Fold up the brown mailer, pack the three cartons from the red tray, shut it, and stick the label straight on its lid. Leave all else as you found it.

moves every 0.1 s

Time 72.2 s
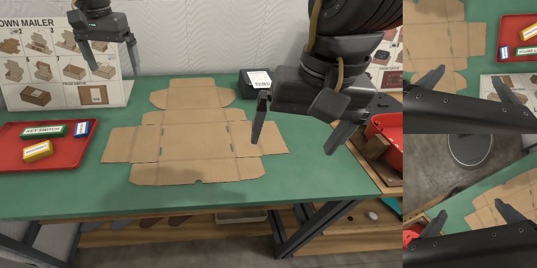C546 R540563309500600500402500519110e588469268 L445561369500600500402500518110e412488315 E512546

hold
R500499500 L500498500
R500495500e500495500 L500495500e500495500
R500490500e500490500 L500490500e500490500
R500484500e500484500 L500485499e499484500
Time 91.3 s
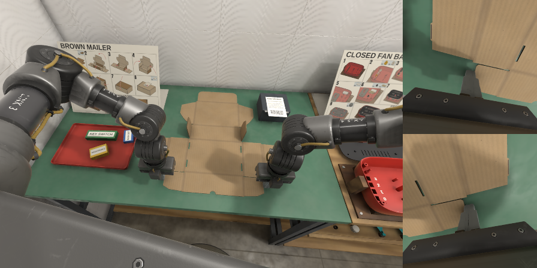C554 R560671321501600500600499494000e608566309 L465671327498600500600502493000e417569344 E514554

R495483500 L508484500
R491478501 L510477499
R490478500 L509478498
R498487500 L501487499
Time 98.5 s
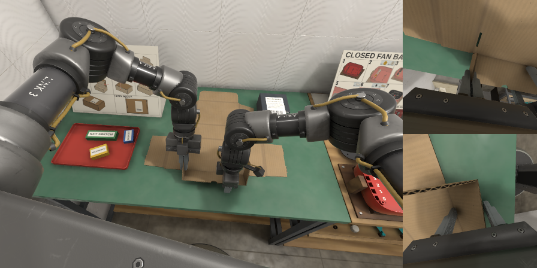C554 R525670324500600500493500400061e578573317 L486658331496589455600501492002e440557349 E514554

R501502507500500500494 L501506508481499501522
R501502507 L500507505487499500500
R500502505499500500496 L499507502494499500525
R500501503 L498497503
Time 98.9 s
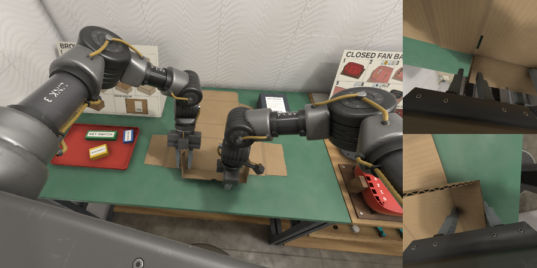C554 R525670325500600501493501400053e578572316 L485659332496582442600500493030e446561348 E514554

R500502502499500500490 L497491507502500500500
R501502504499500500490 L499483521508500499500
R501504505498500500490 L501477537514500499500
R501504509498500501490 L503477547518500498500
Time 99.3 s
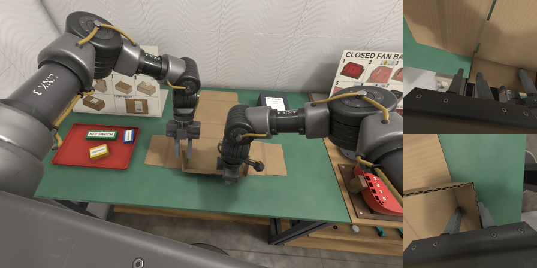C554 R525669328500600501493501400037e578571317 L485652343496589454600500493030e444555349 E514554

R501505508498500501490 L504482551518500498503
R501505509499500500490 L504492553517500498500
R501504507499500500490 L505499555517500499504
R501503505499500500490 L505502556517500499500
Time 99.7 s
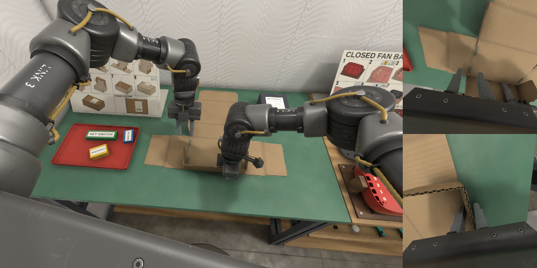C554 R525670331500600501492501400018e577571317 L486649364498597476600500493034e444548349 E514554

R501503501498500500490 L505503556517500499500
R500503499499500500491 L505503557517500498500
R500504498499500500495 L505503553517500498500
R500505498 L503502535511500499500
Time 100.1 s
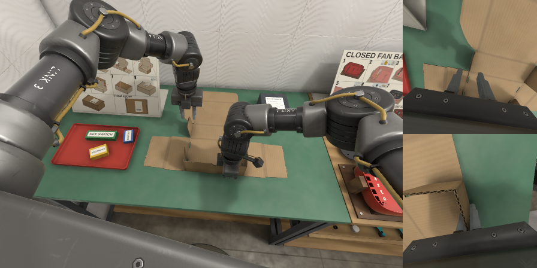C554 R525670331500600501492501400003e577572316 L487650385500600498600500493034e449549349 E514554

R500506499 L501501515505500500503
hold
hold
hold
hold
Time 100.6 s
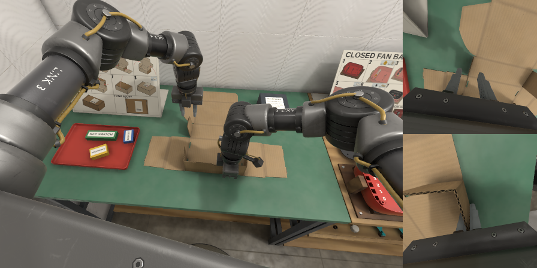C554 R525670332500600501493501400003e576572317 L487650387500600500600500493037e450549349 E514554

hold
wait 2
L501502501
hold
hold
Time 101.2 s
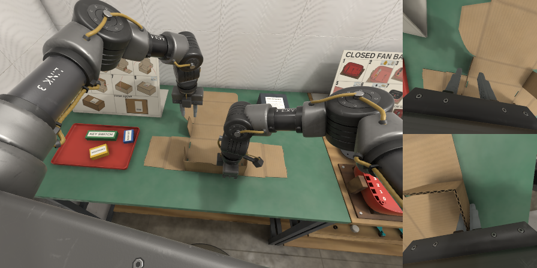C554 R525670332500600501492501400003e576572317 L488650387500600500600500493037e450550349 E514554

hold
L500516501500500500497
L502531502500501500496
L503539502e511537496
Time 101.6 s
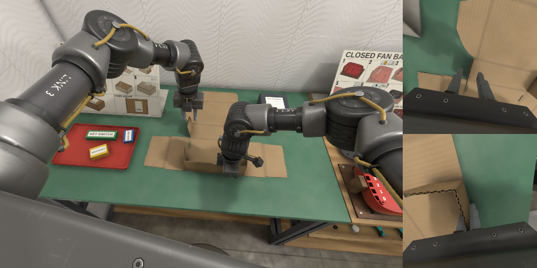C554 R525670332500600501492501400003e576572317 L488658387500600500600500492033e452554349 E514554

L504535503500500500497e511535494
L503523501
L502509501500500500497
hold
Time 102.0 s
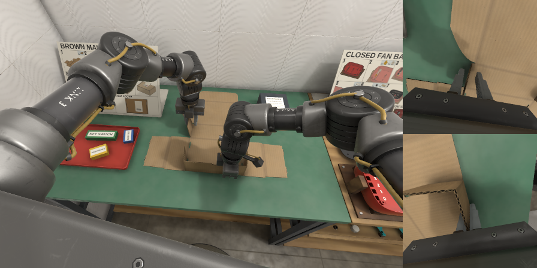C554 R525670332500600501492501400003e576572317 L489665388500600499600500492027e456564347 E514554

L500500500500500500497
hold
L500501501500500500497
hold
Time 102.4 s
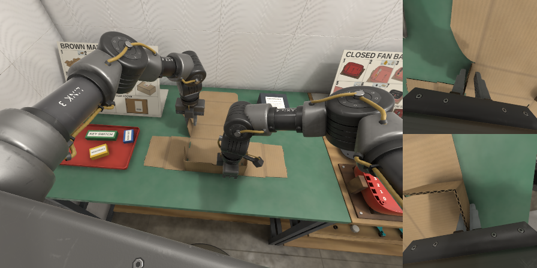C554 R525670332500600501492501400003e576572317 L489665388500600500600500492021e456563347 E514554

L500501501500500500497
hold
L500500501500500500497
hold
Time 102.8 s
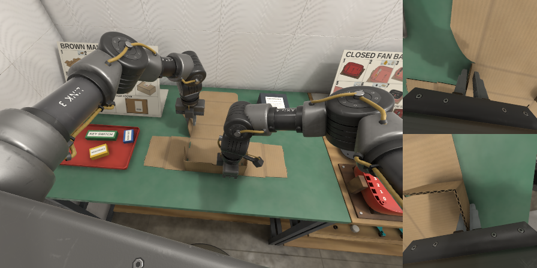C554 R525670332500600501492501400003e576572317 L489665388500600500600500492015e456564347 E514554

L500500500500500500497
hold
L500501501500500500497
hold
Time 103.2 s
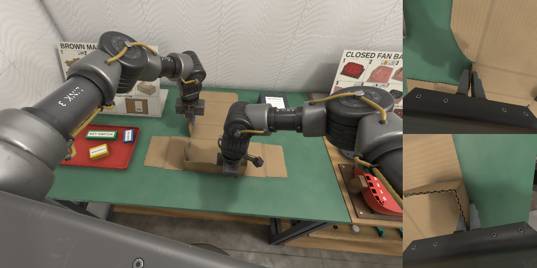C554 R525670332500600501492501400003e576572317 L489665388500600500600500492008e455563347 E514554

L500501501500500500497
hold
L499500500
L500497498
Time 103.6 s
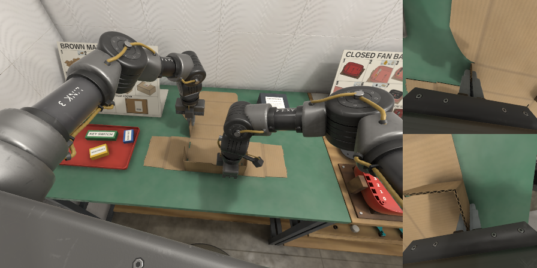C554 R525670332500600501493501400003e576572317 L489665387500600500600500493003e455563347 E514554

L502493495
L502489490
L501486484
L501486478500501499500
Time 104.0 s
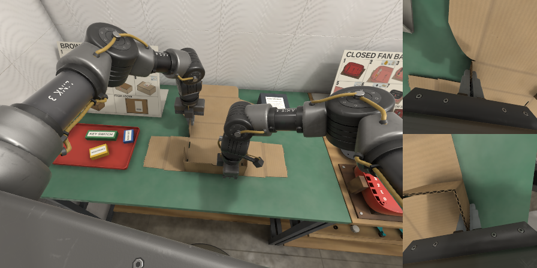C554 R525670331500600501493501400003e577572317 L489661384499600502600501493003e451560348 E514554

L501487475502501499500
L501491472506501499500
L502494471510501498500
L502498471514502497500
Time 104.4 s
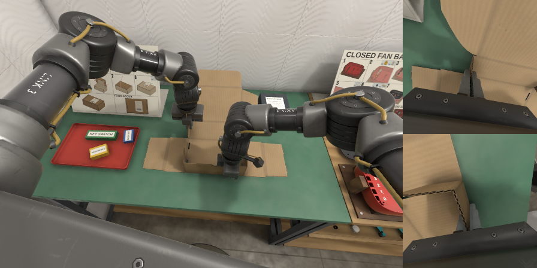C554 R526670331500600500494500400003e577572317 L488657375499599516600502494003e441555349 E514554

L503501473516502497500
R500505501500501500500 L503505475517502497500
L503507476517502498500
L502508478517502498500
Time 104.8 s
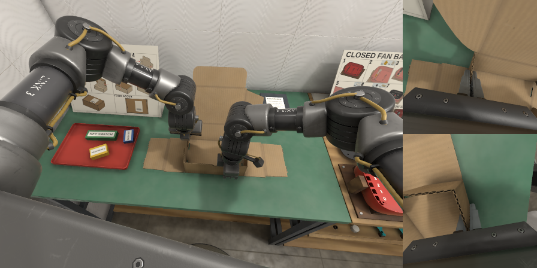C554 R526670331500600500494500400003e577572317 L488658368501591542600501494003e438557349 E514554

L502510481517502498500
L502512484517502498500
L502512487517502498500
L503510492512502498500
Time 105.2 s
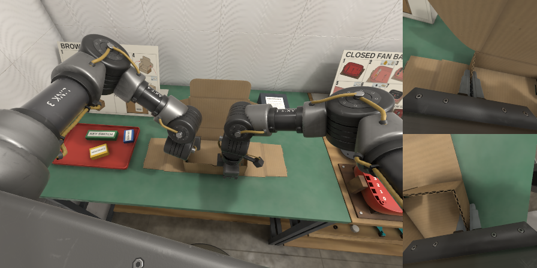C554 R526670331500600500494500400003e577572317 L487661363504577564600501494003e445565348 E514554

L504507496508502499500e515514496
L503505499505501499500e511509496
L503504499504501499500e509508496
hold
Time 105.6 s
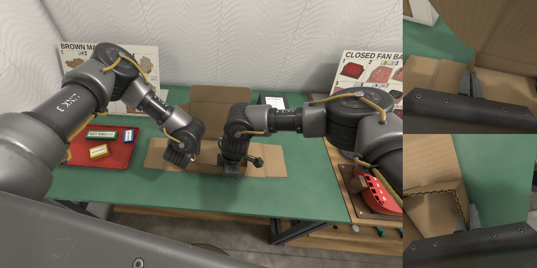C554 R526670331500600501494501400003e577572317 L487661363504572569600500493003e449569347 E514554

L503504499503501500500
hold
hold
hold
R500503502499501500510 L502504499505501499500
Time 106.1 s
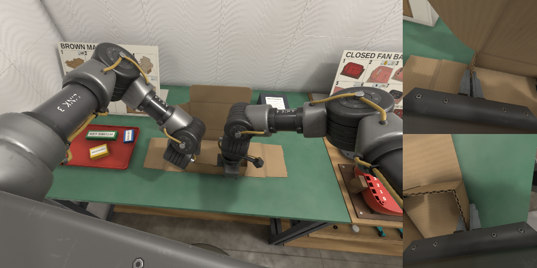C554 R526670331500600501494501400003e577572317 L488661362504572569600501493003e450569347 E514554

R501499502499501500517 L503504499506501499500
R501487503 L503504499506501499500
R502471502
R505453502499498500500
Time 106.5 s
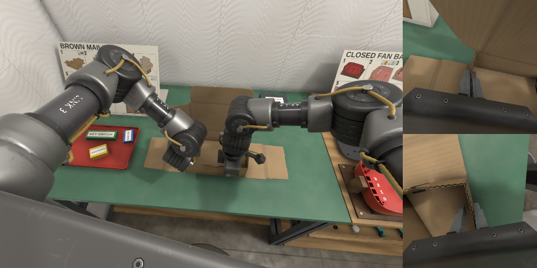C554 R526663331500600500493500400020e578569317 L488661361506571570600500492003e451570346 E514554

R511446501499494500496e516459504 L500506502
R524454504500483500500e524459501
R538470507500471500496
R551487508500460500500
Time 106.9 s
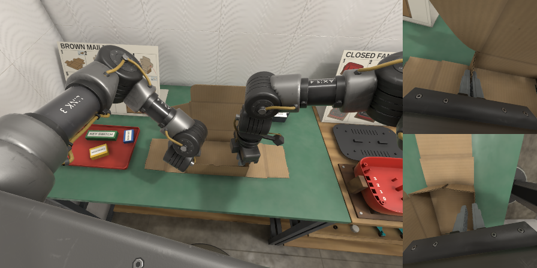C554 R537647333500600500522500402012e587554318 L489661362505571570600500493003e451571346 E514554

R558498510500454500497
R561504511500453500500
R562507513500453500500e538488484
R564510514500453500500
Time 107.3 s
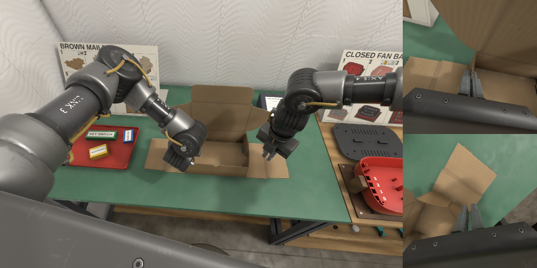C554 R561648338500600500576500435009e604548312 L488661362505571570600500492003e451570346 E514554

R566513515500454499491
R561515515500459499500
R551516513500466500500
R536518509500475500500
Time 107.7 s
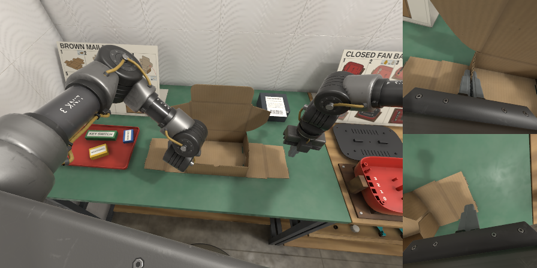C554 R584654344500600499598500483000e615547307 L488661362505571570600500492003e451570346 E514554

R524519506500484500500e508516495
R511520503
R504519501501498500500
R501513500
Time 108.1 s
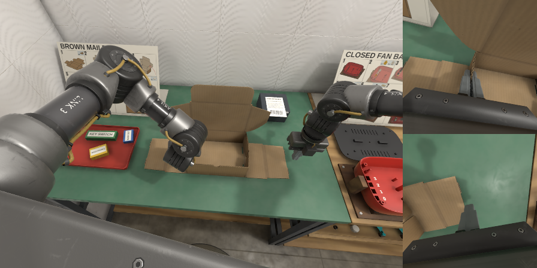C554 R589662345500600500600500493000e617554306 L488661362505571570600500492003e451571346 E514554

R500506500
hold
hold
hold
R500512500500499499500
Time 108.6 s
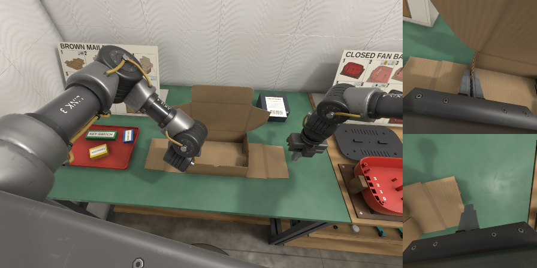C554 R589663345500600500600500493000e617555306 L488661362505571570600500492003e451571346 E514554

R500523499
R500524499499499500500
R499515501
R497508501
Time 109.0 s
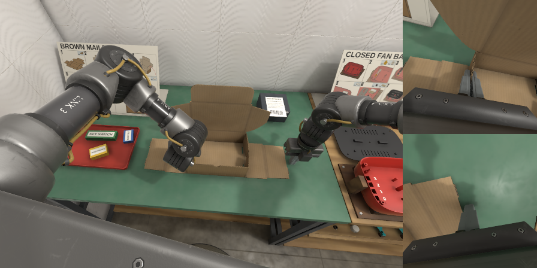C554 R589671344500600499600500494000e615561306 L488661361505571570600500492003e451571346 E514554

R496506500
R495503501
R493503501
R490503501
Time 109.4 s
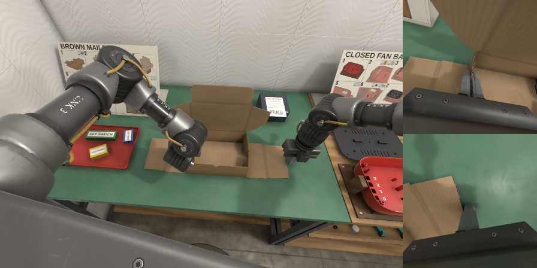C554 R588672345501600500600499494000e613562307 L488661362505571571600500492003e451571346 E514554

R488503501
R490501501
R492499501
R493491501500499501500
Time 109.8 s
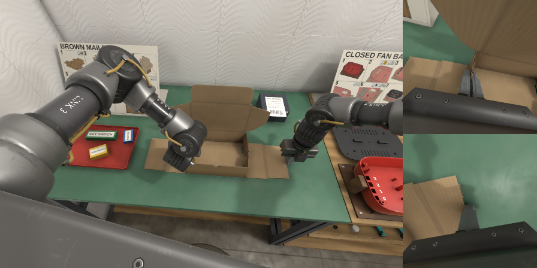C554 R586672345501600500600499493000e612562308 L488661362505571570600500492003e450571346 E514554

R492481501
R488473501
R484472501
R479473502
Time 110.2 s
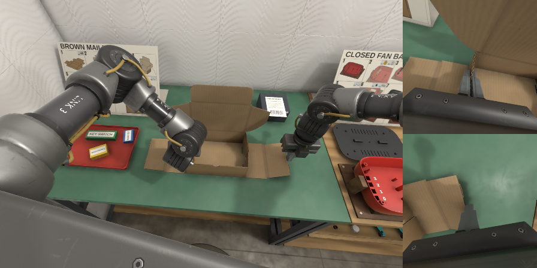C554 R583663345502600500600498494000e613555308 L488661362505571570600500492003e450571346 E514554

R480477502
R495489501
R514504499
R523518498
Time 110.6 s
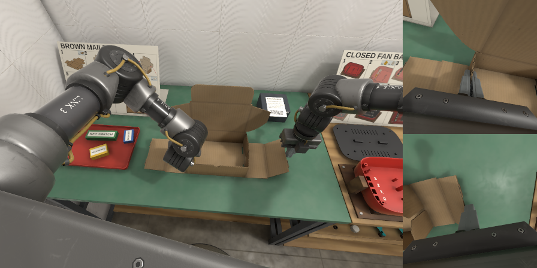C554 R583658345501600500600499494000e614552308 L489661362505571570600500492003e451571346 E514554

R520526499
R511530499e499518499
R504529500
R495519501
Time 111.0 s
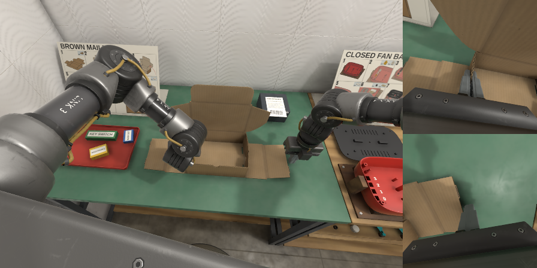C554 R588669344500600500600500494000e615559307 L488661361506571570600500492003e451570346 E514554

R489509501
R489496502
R492489501
R489480501
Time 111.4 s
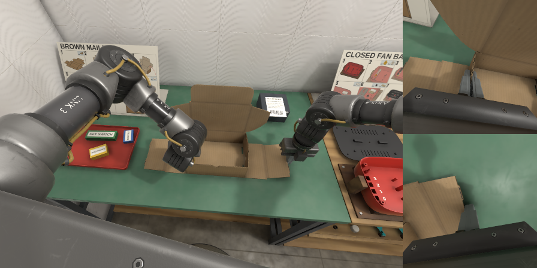C554 R585669345501600500600499494000e613560308 L488661361506571570600500492003e450571346 E514554

R485475502500500502500
R477474502500500508500
R472478502501500515500
R469487502501500520500
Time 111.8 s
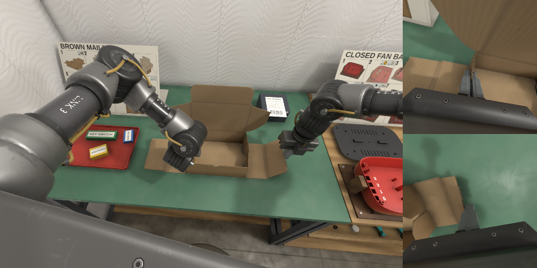C554 R578659345491600500599509494000e616555306 L488661362505571570600500492003e451571346 E514554

R470496502501499521500
R475502502501499521500
R482507502502500519500
R492516501
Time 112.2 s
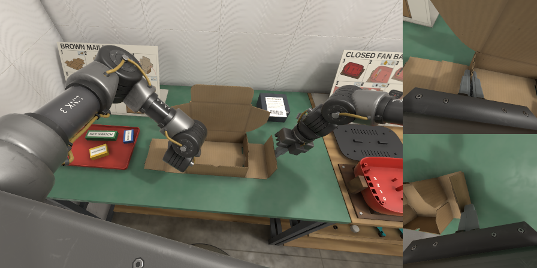C554 R568659346464593502593536495000e623560301 L488661362505571570600500492003e451571346 E514554

R499525501500500501500
R500529501499500491500
R498527501499500484500e470505520
R495518501499500482500
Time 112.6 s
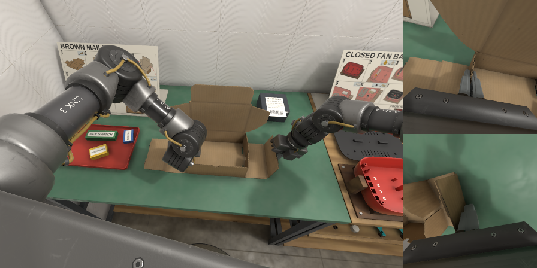C554 R568669346472596501596528494000e617566304 L488661362505571570600500492003e450571346 E514554

R494506501500500484500
R494494501502500488500
R495486501504500492500
R496488501504500496500
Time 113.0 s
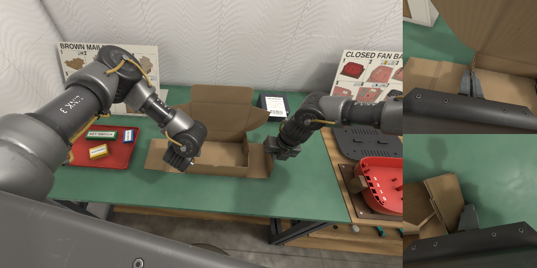C554 R567668346489599504599511494000e610562309 L488661361505571570600500492003e451571346 E514554

hold
hold
R497499501
hold
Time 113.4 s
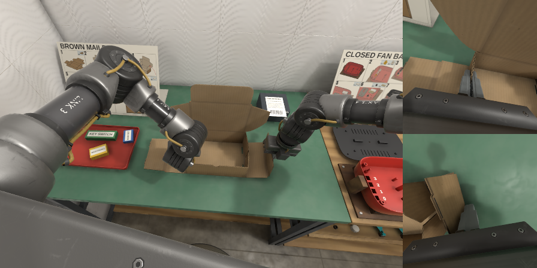C554 R567667346490599506599510494000e610561309 L488661362505571570600500492003e451571346 E514554

R494492501503499500500
R489481501507499501500
R483474502511499504515
R479475503513499508500
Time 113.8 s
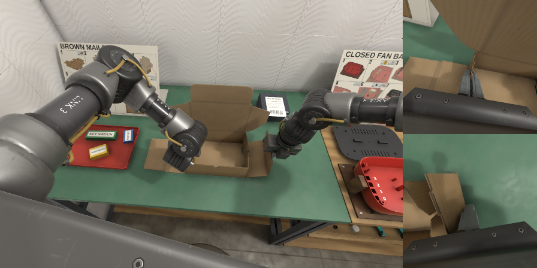C554 R564661346489598514599512496000e613558308 L488661362505571570600500493003e450570346 E514554

R476481503513497512534
R473490504512496514500
R476495505510495515512 L501506503
R481490505507495517500
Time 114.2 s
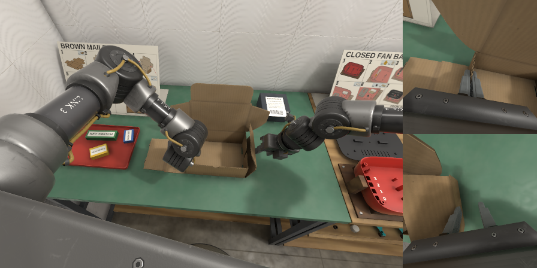C554 R556656347471592528596529503040e623560302 L488661362505571571600500493003e451571346 E514554

R481486503505495517505
R476484501503495516500e510504491
R473489500501496512514e501505498
R474496501500497508500e495506503
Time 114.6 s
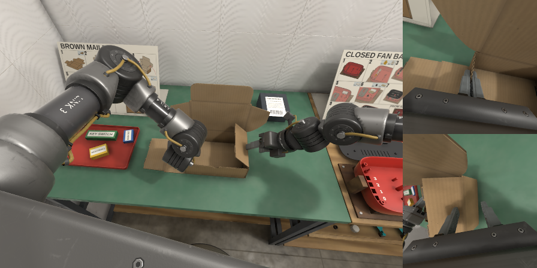C554 R547650347451582529587548511058e627562298 L488661362505571571600500492003e451571346 E514554

R478504502500499504512
R482510502
R485513502500501498500
R488515501499502492500
